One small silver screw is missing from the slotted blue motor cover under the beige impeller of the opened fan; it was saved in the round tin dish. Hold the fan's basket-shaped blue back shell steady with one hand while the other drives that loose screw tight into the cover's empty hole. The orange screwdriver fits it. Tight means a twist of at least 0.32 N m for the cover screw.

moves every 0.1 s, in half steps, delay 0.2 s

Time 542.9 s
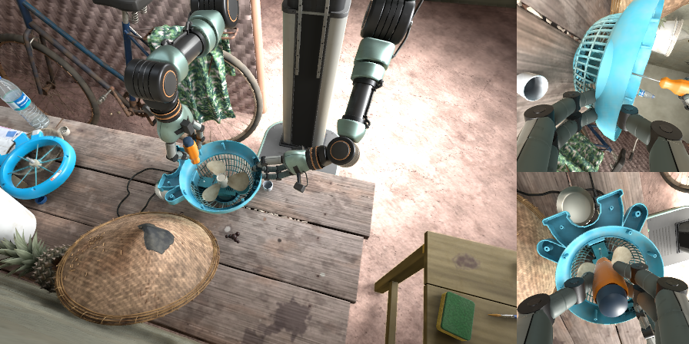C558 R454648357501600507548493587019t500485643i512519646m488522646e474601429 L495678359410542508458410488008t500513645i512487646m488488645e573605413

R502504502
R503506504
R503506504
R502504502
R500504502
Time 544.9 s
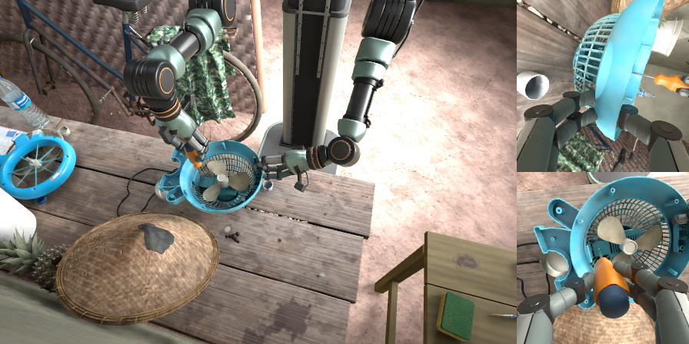C558 R454652358507600498585493448019t500485643i512519646m488523646e472603435 L496678360409542508458410488008t500513645i512486646m488488645e573605412

R502522510502620500500
R502522510502622500500
R502522510504620497500
R503522508502622498500
R503522508502620500500
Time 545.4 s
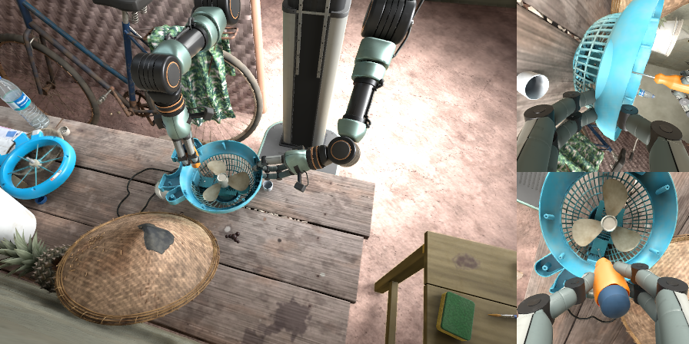C558 R454652358502600492495492400019t500485643i512519646m488523646e475604438 L496678360409542508458410488008t500513645i512486646m488488645e573605412

R503522508504620499500
R501522508504620497500
R503522508502620498500
R503522508502620500500
R503522508504620497500
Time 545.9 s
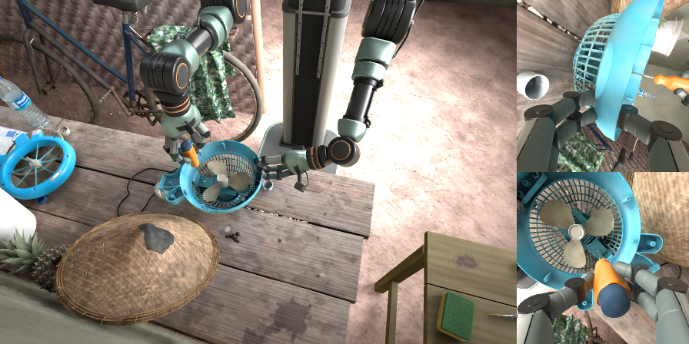C558 R455652358494600494406493466019t500485643i512519646m488523646e479604437 L496678359410542508458410488008t500513645i512486646m488488645e573605412

R501522506504612497500
R501522506502574498500
hold
hold
hold
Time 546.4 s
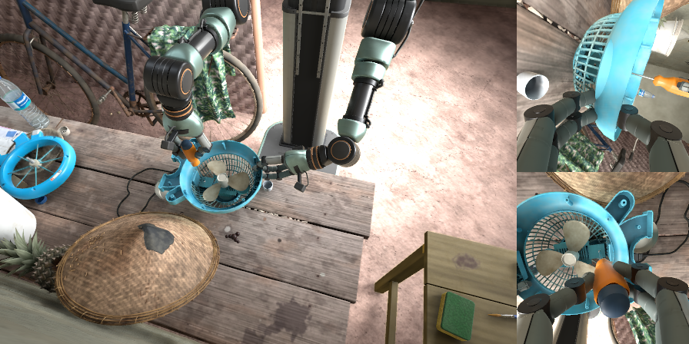C558 R455652357492600498404493528019t500485643i512519646m488523646e480603435 L496678359409542508458410488008t500513645i512486646m488488645e573605412

R501522508502548498500
R501522506502586498500
R501522506504566497500
R501522508504528497500
hold
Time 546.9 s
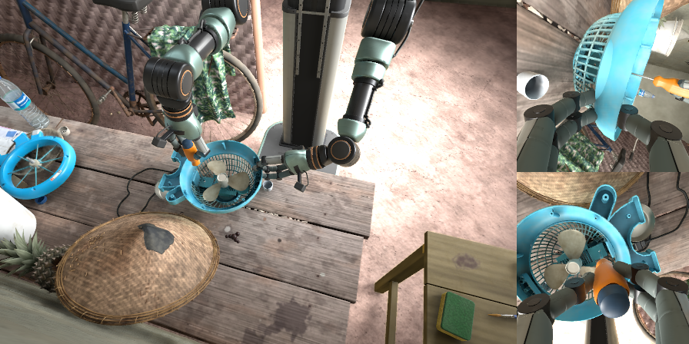C558 R455652357493600501421494561019t500485643i512519646m488523646e479602433 L496678359409542508458410488008t500513645i512486646m488488645e573605412

hold
R499522506502532498500
R499522506502556498500
R501522506502546500500
hold
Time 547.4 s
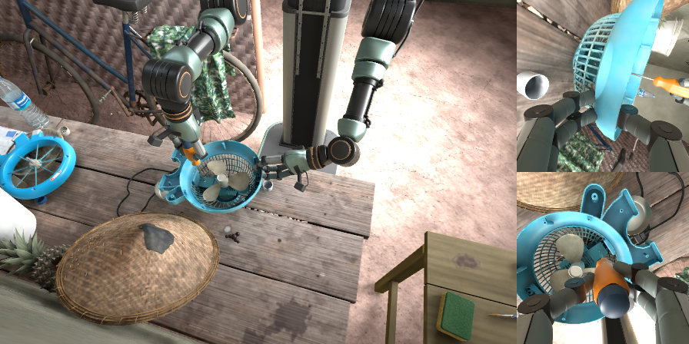C558 R454652357493600503437494578019t500485643i512519646m488523646e478602432 L496678359409542508458410488008t500513645i512486646m488488645e573605412

hold
hold
R499512506502476498500 Lt500492497i500509497m500509496
R499504504502452498500 Lt500501500i500501500m500501500
R498498502500452498500 Lt500502500i500499500m500499500
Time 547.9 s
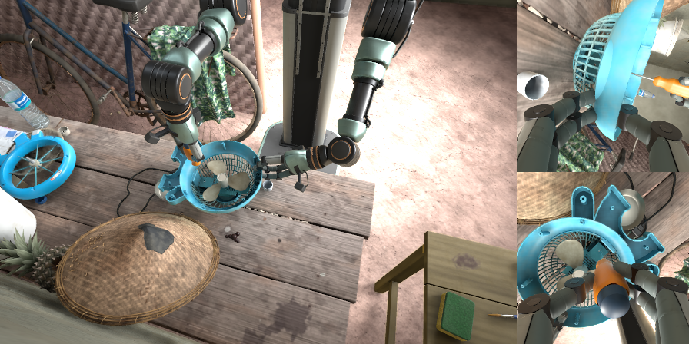C558 R455652357493600503430493571019t500485643i512519646m488523646e479602432 L496678359409542508458410488009t500513645i512485646m488487645e573605412

R500494502500466498500 Lt500503500i500498500m500498500
R500486502500466500500 Lt500503500i500497500m500497500
R501480504500458500500 Lt500509500i500493500m500492500
R503482504500432500500 Lt500513500i500487500m500486500
R501486504500408500500 Li500488500m500489500
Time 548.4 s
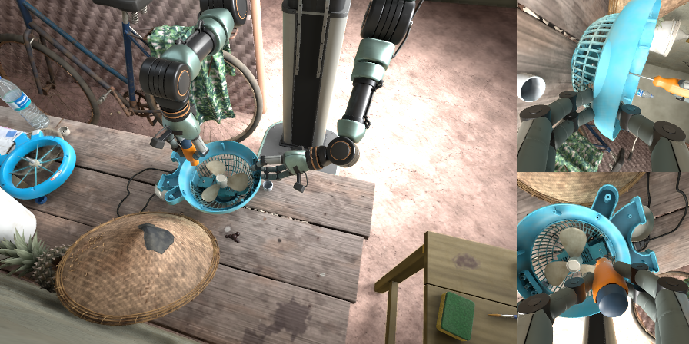C558 R454649357493600500408493539019t500485643i512519646m488522646e479602433 L495677359409540508459410488023t500520645i512479646m488481646e573605413

R500488502500396500500 Li500494500
R498490502500394500500 Li500499500
R499490504500392498500
R499490504500390498500
R501488504500390500500
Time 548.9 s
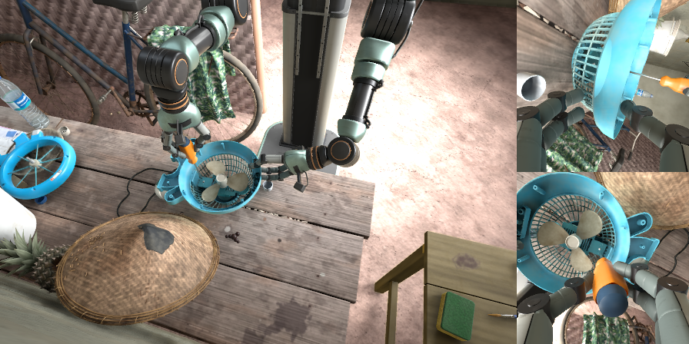C558 R454647357496600495415494448019t500485643i512519646m488522646e479603436 L495678359409540508459410488040t500529645i512471646m488472646e573605412

R498488502500392500500 L502498502
R498488502500390500500 L510488500
R498490500500392500500 L518478501
R500490502500392500500 L531464501
R498490502500390500500 L540454499
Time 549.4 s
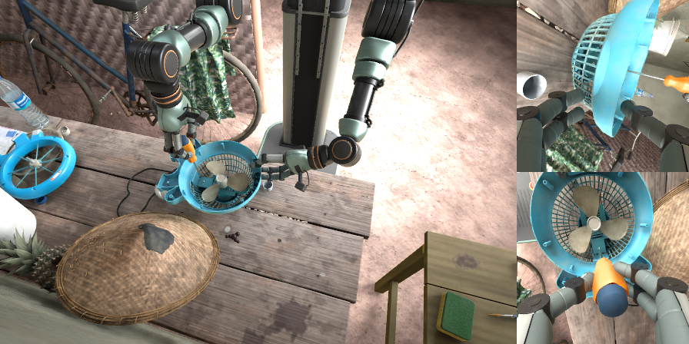C558 R454645357502600494495494400019t500485643i512519646m488522646e475603436 L498675359409541508459410488040t500529645i512472646m488472646e575605415

R500488502500390498500 L546444496498502500500
R500488500500392498500 L546438496492506501500
R500490498500394500500 L537444489480516500500
R498488500498398500500 L524454486465526500500
R493484505493428495500 L511464484458532502500
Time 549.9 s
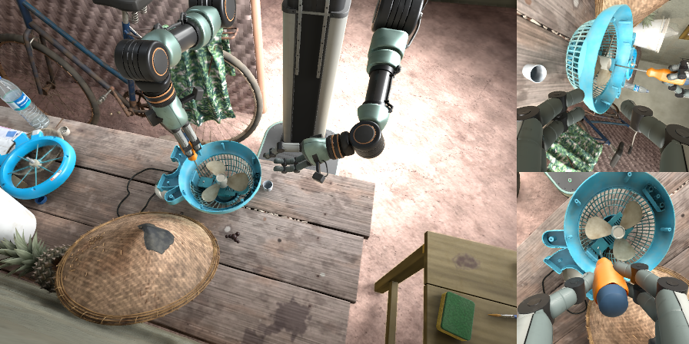C558 R454642357507600499580494441019t500485643i512519646m488522646e472602433 L509661357410542511458409501040t500529645i512472646m488472646e583607422

R486480513490458490500 L505470483456536502500
R481474520483470483500 L501474484455536500500
R482468522477464476500 L501474486455536500500
R493468518475460472500 L501472486455536500500
R510474510472458470500 L501472484453536500500
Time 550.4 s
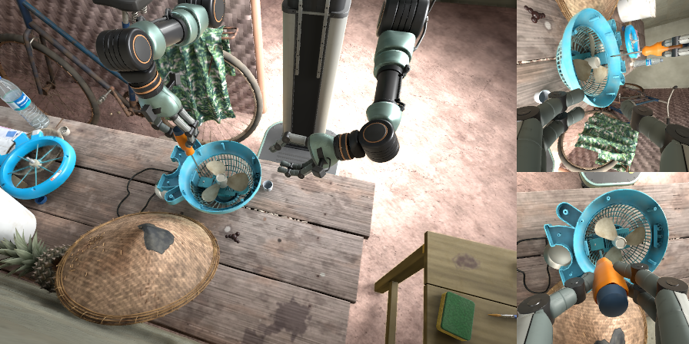C558 R451637360520598491595479477019t500485643i512519646m488522646e460603439 L510654353414547520465418544040t500529645i512472646m488472646e583607415

R538484499472456470500 L501474484453534500500
R565494490472456470500 L503474483455534500500
R588502480475460472500 L503474485455534500500
R603506473475462474500 L503472485455536500500
R606510467478466478500 L504474487455536500500
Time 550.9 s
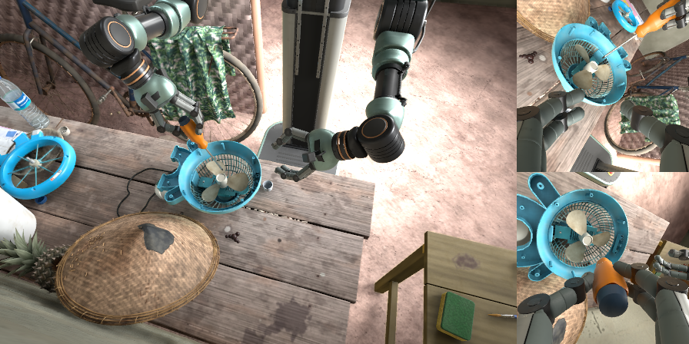C558 R466634358552583482584453525019t500485643i512519646m488522646e456603444 L510647348422558525488449585040t500529645i512472646m488472646e580605410

R603512463482472479500 L503472485455534500500
R597514462485476482500 L503474485455534500500
R588514468485478486500 L501474486457534500500
R571510475488484490500 L498478488459532499500
R548506483493490493500 L495486493465526500500
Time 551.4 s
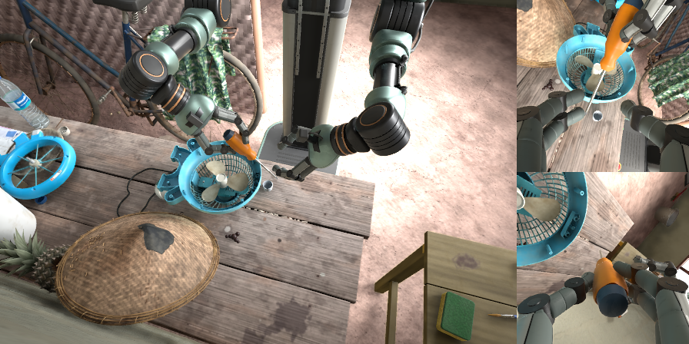C558 R489637349568572484568446550019t500485643i512519646m488522646e471603435 L511641344429567523515482597040t500529645i512472646m488472646e576604407

R521502492497494496500 L486504501478516500500
L475518507490508500500
R499498504 L473524509
L479520508
L491510506
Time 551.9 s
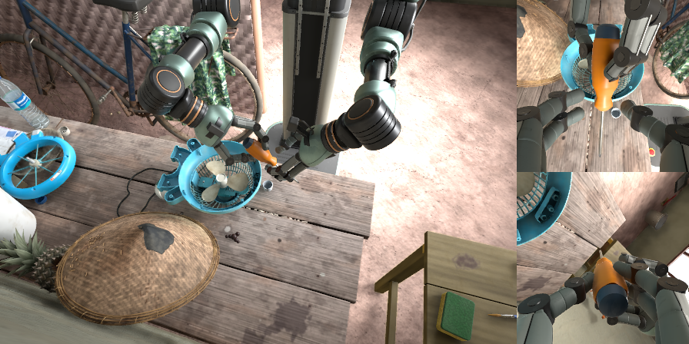C558 R496638347571569486563446555019t500485643i512519646m488522646e475602432 L506644344432571520529500596040t500529645i512472646m488472646e571603408

hold
hold
L500498502
hold
hold
L500500502
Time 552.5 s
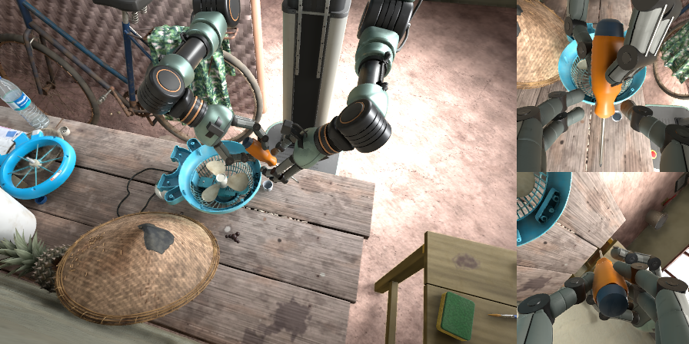C558 R496638347571569486563446555019t500485643i512519646m488522646e475602432 L505645344432571520528500596040t500529645i512472646m488472646e570603408

hold
hold
L500498502
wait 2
Lt500496500i500505500m500504500
hold
Lt500496500
Lt500496500i500505500m500504500
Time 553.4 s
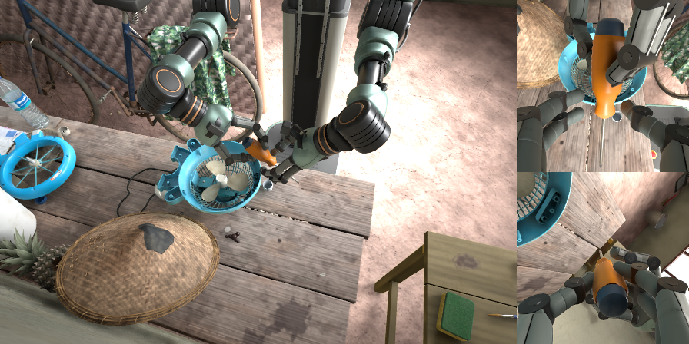C558 R496638347571569486563446555019t500485643i512519646m488522646e475602432 L505645344432571520528500596037t500527645i512473646m488473646e570603408

Rt500529484i500476490m500475491 Lt500496500i500504500
Lt500496500i500504500m500504500
Lt500496500i500505500m500504500
Lt500496500
Lt500501500i500504500m500504500
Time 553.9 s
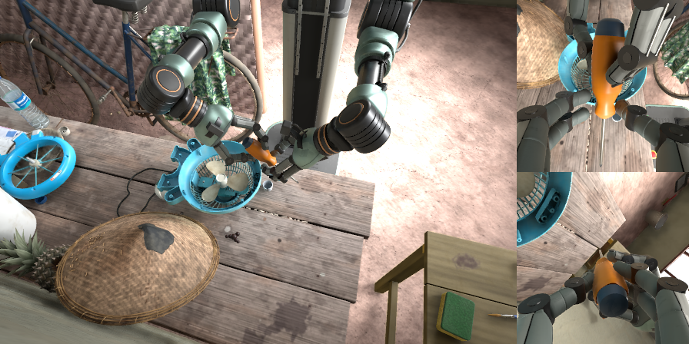C558 R496638347571569486563446555019t500485643i512519646m488522646e475602432 L505645344432571520528500596025t500521645i512480646m488478646e570603408

Li500505500
Lt500502500m500504500
Li500505500
Li500500501m500504500
Li500499500
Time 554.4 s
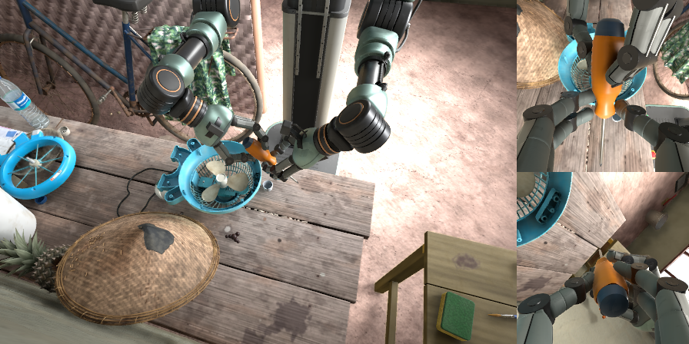C558 R496638347571569486563446555019t500485643i512519646m488523646e475602432 L505645344432571520528500596020t500522645i512486647m488484646e570603408

L500498502m500504500
hold
Lt500496499i500505498m500502499
Lt500487496i500511496m500508497
hold
Lt500488496i500510497m500509497
Lt500486495i500512496m500511496
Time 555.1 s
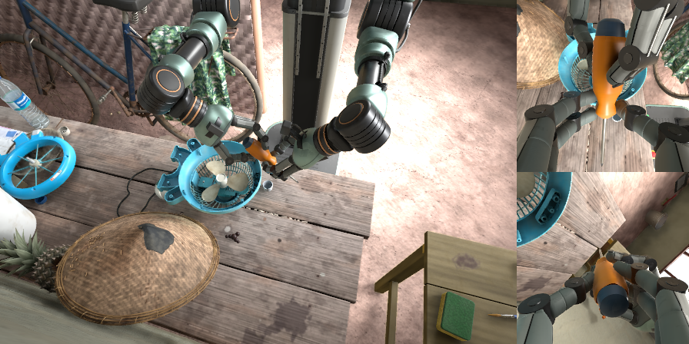C558 R496638347571569486563446555019t500485643i512519646m488523646e475602432 L505645344432571520528500596016t500520645i512487646m488487646e570603408

Lt500484493i500514494m500513494
Lt500483493
Lt500482492i500516493m500514494
hold
Lt500479491i500518493m500516494
Lt500477489i500520491m500518492
Lt500476489m500519492
hold
Li500520491
L503498504
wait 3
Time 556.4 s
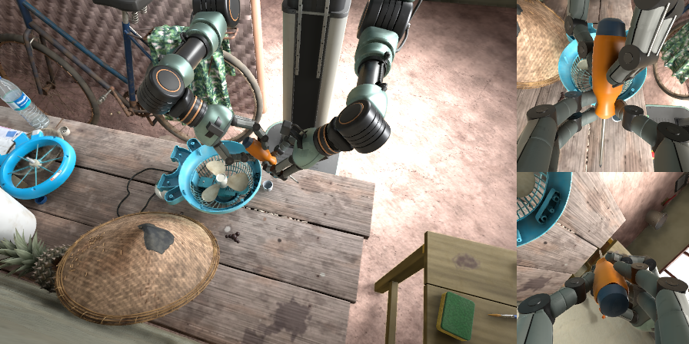C558 R496638347571569486563446555019t500485643i512519646m488523646e475602432 L505645344432571520528500596014t500519645i512488646m488488646e570603408

Rt500515494i500487496m500486496
Rt500501500i500499500m500499500
Rt500499500i500501500m500501500
Rt500498500i500503500m500503500
Rt500497500i500503500m500503500
Rt500490501i500507500m500506500
Rt500489501i500507500m500506500
Rt500491501i500507499
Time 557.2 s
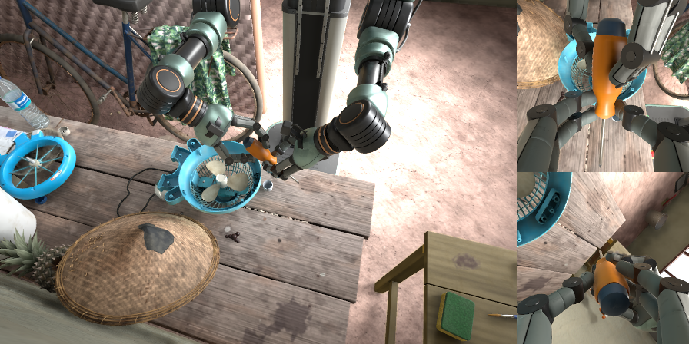C558 R496638347571569486563446555027t500482644i512524647m488527647e475602432 L505645344432571520528500596014t500519645i512488646m488488646e570603408

Rt500495501i500503500m500500499
Ri500501500m500498500
Ri500499500
Rt500499500
Rm500499500
hold
R494492503
R487482506
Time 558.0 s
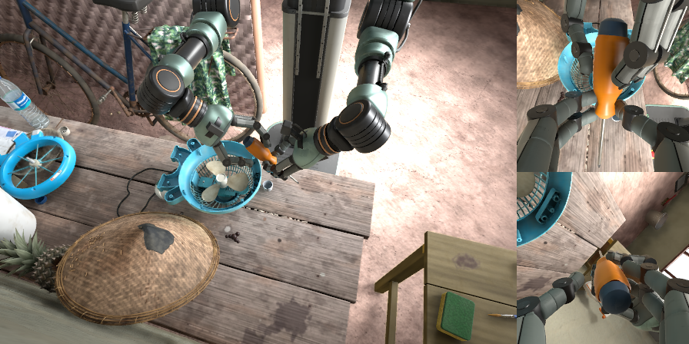C558 R496638347571569486563446555042t500470645i512530646m488529647e475602432 L505645344432571520528500596014t500519645i512488646m488488646e570603408

R473470509
R460456513
R449452521500504498500
R446460528501512496500
R450486538503526493500
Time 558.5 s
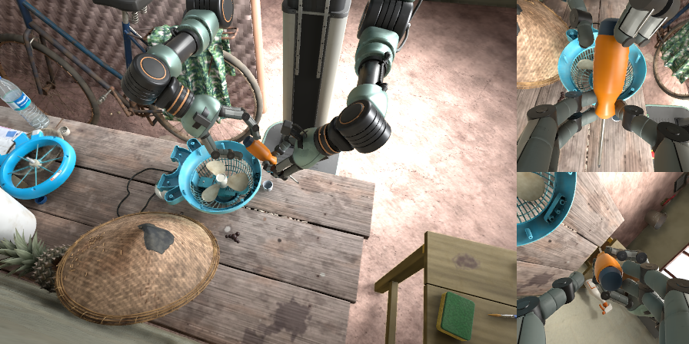C558 R488630349571569485564446554042t500470645i512530646m488529647e468602434 L505645344432571520528500596014t500519645i512488646m488488646e570603408

R460516546506542489500
R467540553507554484500
R471548554507558484500
R473546552507556484500 L502498502502498500500
R471548552507556484500 L506498499506492499500
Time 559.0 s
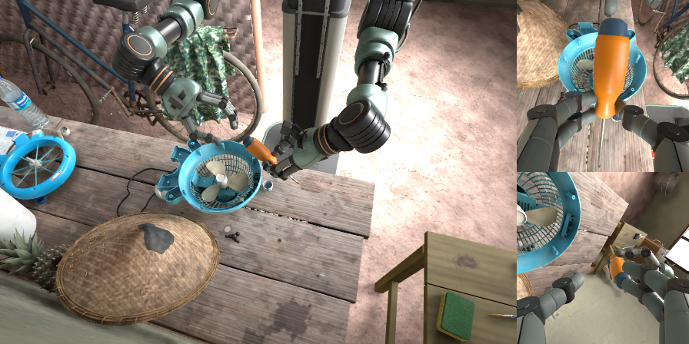C558 R477635360567563462573436524042t500470645i512530646m488529647e458606459 L505645344432571520528500596014t500519645i512488646m488488646e570603408

R471550552507558484500 L512498498513486496500
R472546550508558486500 L516498499519480494500
R473548552508558486500 L520498498525474493500
R472546550506556487500 L522498498531468492500
R473548552507558484500 L526498497537462489500
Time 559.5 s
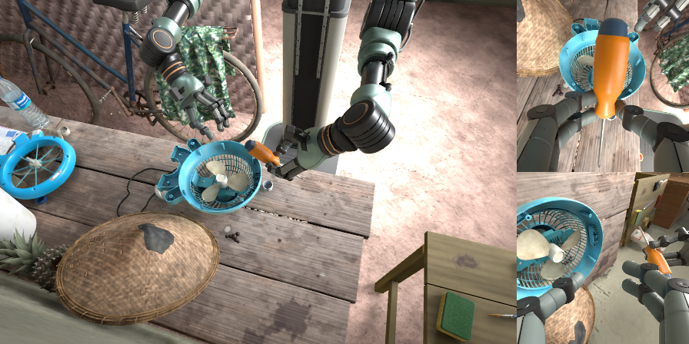C558 R468647373549559435565426482042t500470645i512530646m488529647e457602487 L508645344432571520514486598014t500519645i512488646m488488646e572603408

R472546550507558484500 L528498497539460489500
R474546549508556486500 L528498497537460489500
R476548545508556486500 L528498495537460489500
R481550532506548489500 L528498495539460489500
R490552512505534493500 L528498497539462489500
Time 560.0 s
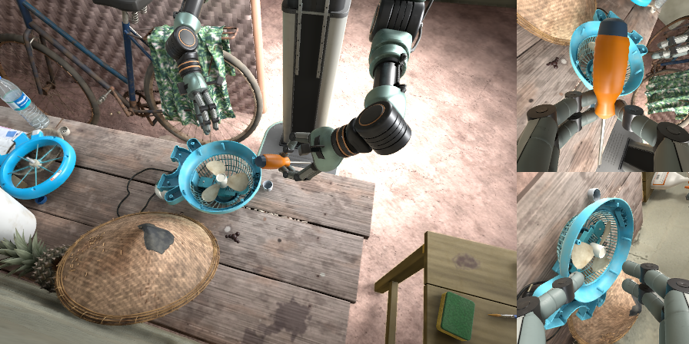C558 R460660385519559422536422449042t500470645i512530646m488529647e466597503 L515645343432571520477454586014t500519645i512488646m488488646e578604407

R499548496503518495500 L526498497537462489500
R504536487502508498500 L526498495537460489500
R502520489 L526498497537460489500
R501508496 L526498499537462489500
L524498500533468490500
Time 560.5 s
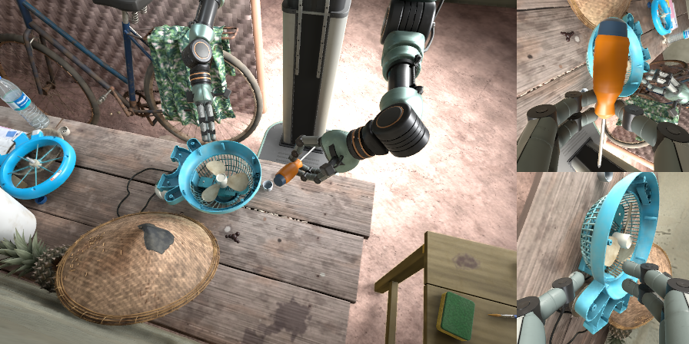C558 R459672384508561421523422442042t500470645i512530646m488529647e473599499 L522645341432571520444433548014t500519645i512488646m488488646e584604406

L520498498527472493500
L514498499519478494500
L510498500513486496500
L506498501508492497500
hold
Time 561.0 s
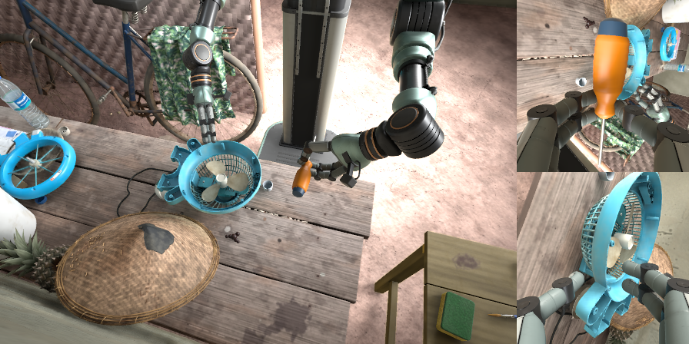C558 R459672384508561421524422442042t500470645i512530646m488529647e473599499 L526645340432571520433429522014t500519645i512488646m488488646e587604405

hold
hold
R504506497t500502500i500499500m500498500
R506512491t500510498i500493499m500492499
R506518487t500502500i500498500m500498500
R506520487t500510497i500492498m500491498
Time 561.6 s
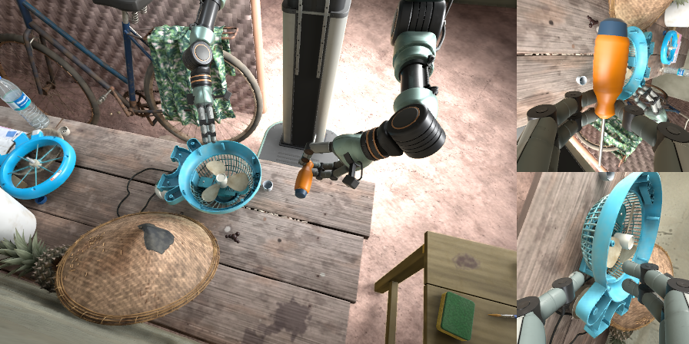C558 R459673384508561421524422443041t500471645i512529646m488529647e474600497 L526645340432571520432429520014t500519645i512488646m488488646e588604405

R506518489498500502500t500497501i500500501m500501500
R505514493
R504508497
R502502500
hold
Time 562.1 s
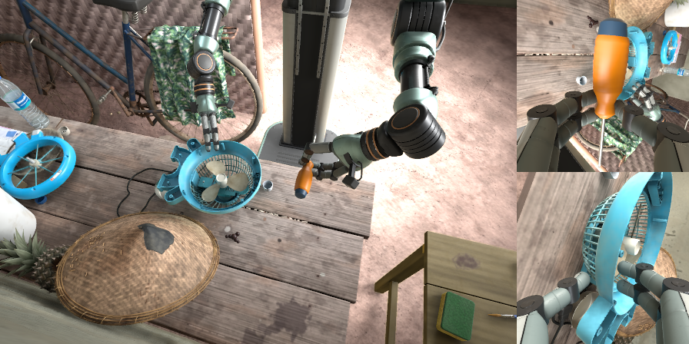C558 R460677381508560421525422443034t500474645i512525647m488525646e476602493 L526645340432571520432429520014t500519645i512488646m488488646e587604405

hold
Rt500504500i500495500m500497500
Rt500505500i500494500m500496500
Rm500496500
Rt500505500i500494499m500496500
Rt500505500i500494499m500496500
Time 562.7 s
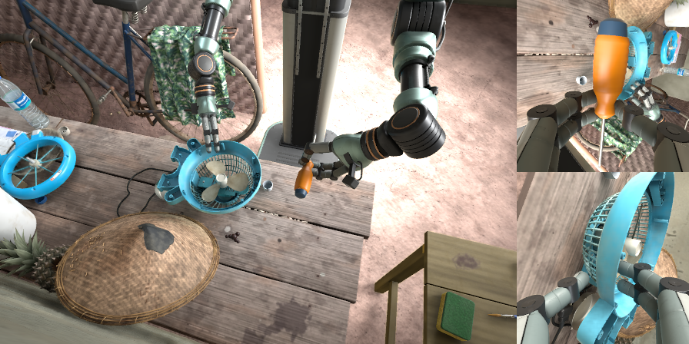C558 R461677380508560421525422443028t500477645i512521647m488522646e476602493 L526645340432571520432429520014t500519645i512488646m488488646e587604405

Rt500505500i500495500m500496500
Rt500505500i500496500m500496500
Rt500505500i500496500m500496500
Rt500505500i500495500m500496500
Rt500505500i500495500m500496500
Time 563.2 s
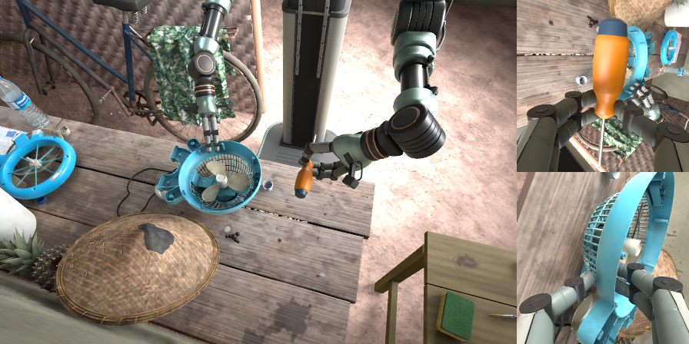C558 R461677380508560421525422443015t500484645i512514646m488517646e476602493 L526645340432571520432429520014t500519645i512488646m488488646e588604405

Rt500499500i500495500m500496500
Rt500499500i500495500m500496500
Ri500495500m500496500
Ri500495500m500496500
Rm500496500
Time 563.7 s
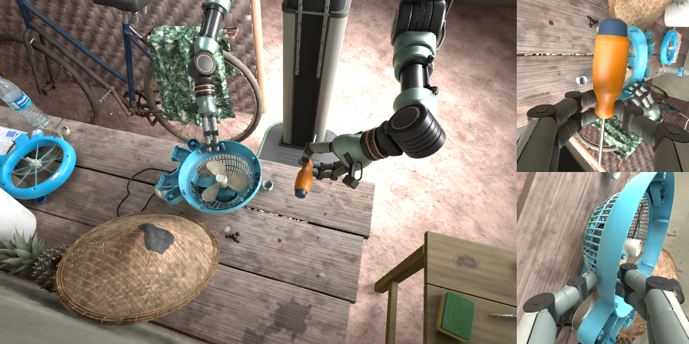C558 R461677380508560421525422443007t500485646i512508647m488512646e476602493 L526645340432571520432429520014t500519645i512488646m488488646e588604405

Ri500499500m500496500
Rm500496501
Rt500501499i500498499m500501500
Rt500513494i500489495m500492496 Lt500477489i500521490m500519491
Rt500525487i500480489m500484490
Rt500531481i500474485m500477487
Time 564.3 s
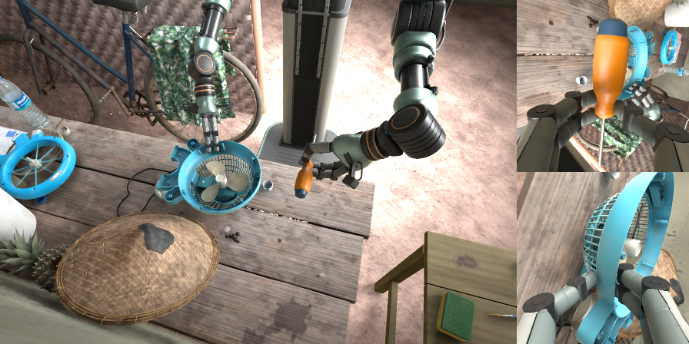C558 R461677380508560421525422443001t500487645i512505646m488506646e476602493 L526645340432571520432429520014t500519645i512488646m488488646e588604405

Rm500480488
Rt500529482m500481490
Rm500482490
hold
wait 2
R499494506500500500500
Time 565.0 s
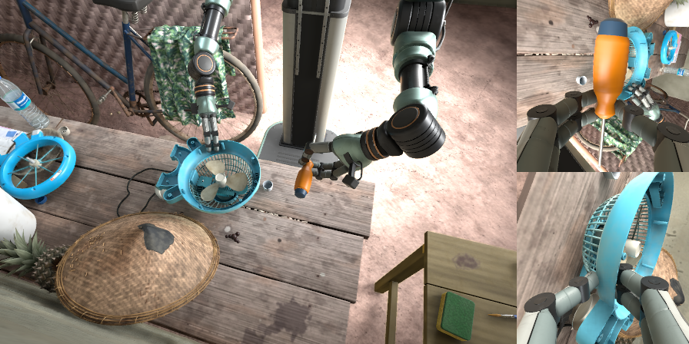C558 R461677380508560421524422443000t500489644i512504646m488504644e476602493 L526645340432571520432429520014t500519645i512488646m488488646e587604405

R498490513
R499484514
R500478512500500500500
R499472508
R499468508
R501464504
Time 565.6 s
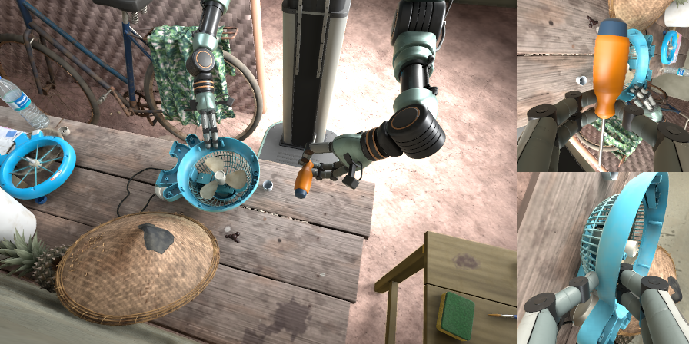C558 R460674383508561421524422443000t500489644i512504646m488504645e475601496 L526645340432571520432429520014t500519645i512488646m488488646e588604405

R503462504
R502460502t500528483m500479488
R502462502
R502466502
R503472504
